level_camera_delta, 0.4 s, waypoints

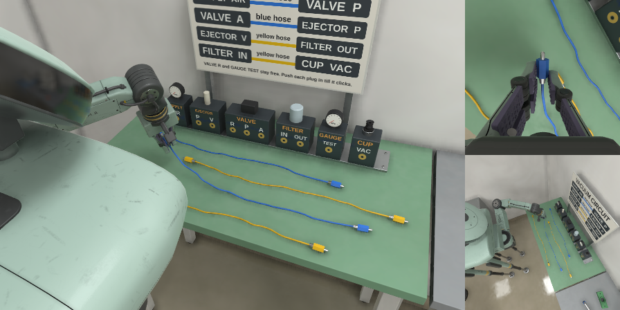R -217 612 792, 0 93 37, 87 -18 46, 14. Base. Camera 699, -4 65 76, 100 6 0

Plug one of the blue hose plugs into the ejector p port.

R531501562491553516486
